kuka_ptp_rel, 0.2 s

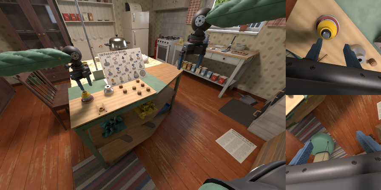R joints -15 126 23 119 123 -78 37, 601 -398 1054, 0 0 -100, 0 -100 0, 110. L joints 104 49 -101 105 -81 87 -74, 764 234 906, 0 -1 -100, 77 -64 0, 54. Torso joints 488. Camera 139 -20 1263, 77 -18 -62, -23 -97 0

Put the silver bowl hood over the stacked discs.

R: PTP_REL {A1 0.02, A2 -0.04, A3 -0.03, A4 0.06, A5 -0.05, A6 0.03, A7 0.03}
L: PTP_REL {A1 -0.44, A2 -4.19, A3 0.14, A4 -2.42, A5 0.29, A6 -0.56, A7 9.53}
L: GRIP(55.2)
